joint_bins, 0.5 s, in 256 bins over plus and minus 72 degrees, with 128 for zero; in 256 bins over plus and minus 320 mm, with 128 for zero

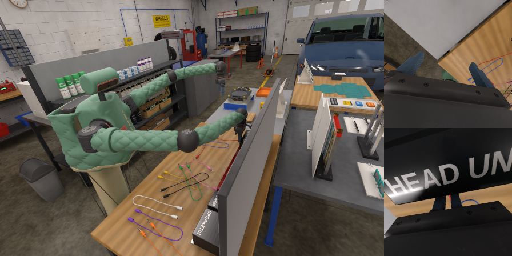R joints 90 9 -96 63 -87 84 -102, 945 93 43, -1 0 -100, -41 -91 0, 13. L joints 109 58 -98 85 -81 99 -142, 838 494 283, -1 0 -100, 18 -98 0, 110. Torso joints 623. Base. Camera 755 -1054 814, -12 86 -49, 99 8 -10

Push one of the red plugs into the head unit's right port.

128 127 128 124 128 128 125 0 128 128 128 128 128 128 128 255 128 128 128 128
